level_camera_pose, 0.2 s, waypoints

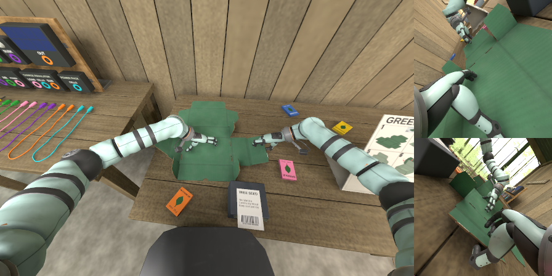R 243 534 350, -29 96 3, -95 -29 11, 29, tips 13 11 91, 13 67 92, 5 37 63. L -26 560 366, 2 100 1, -97 2 -23, 81, tips 15 32 88, 18 -110 90, 3 -111 90. Base. Head 0 44. Camera 558, 0 79 61, 100 0 0
R561634338471596503405471511029t500500500i500500500m500500500 L494640341502600501403502477081t500500500i500500500m500500500 B500500500 E500500

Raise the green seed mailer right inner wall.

R559629338457590505410457511029t500501500i499500500 L493643341498600500403498477081t502499501i500499500m499512507
